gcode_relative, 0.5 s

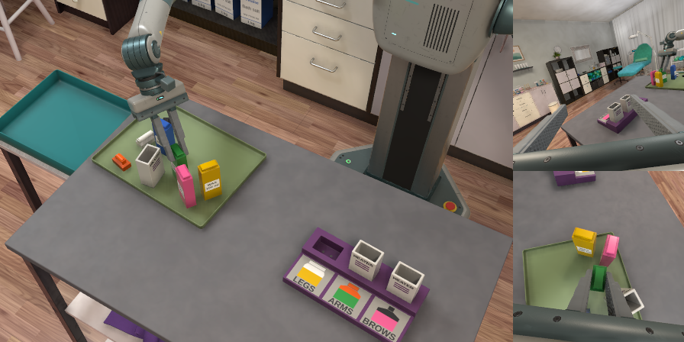R 635 -386 108, 20 41 -89, 90 -44 0, 26. L 488 421 249, 75 -65 -7, -66 -74 -12, 128. Base. Camera 1344 289 1243, -53 -33 -78, -53 85 -1

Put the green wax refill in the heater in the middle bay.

T1 G91 G1 X-0.1 Y0.7 Z80.1 A0.0 B0.0 C0.0 S19.3
T2 G91 G1 X0.2 Y-0.3 Z0.0
